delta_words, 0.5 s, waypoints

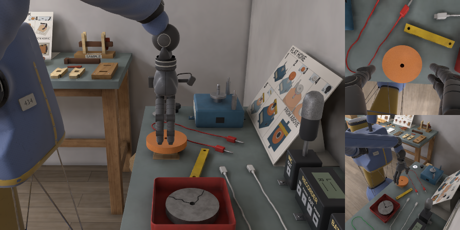R -18 449 974, 0 100 0, -1 0 -100, 136, tips 0 -80 177, 15 78 178, -15 78 178. Base. Camera 538, 0 39 92, 100 0 0

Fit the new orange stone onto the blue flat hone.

R down 43 away 1 tipaway 0 open 1t500500500i500501500m500500500 B500500500
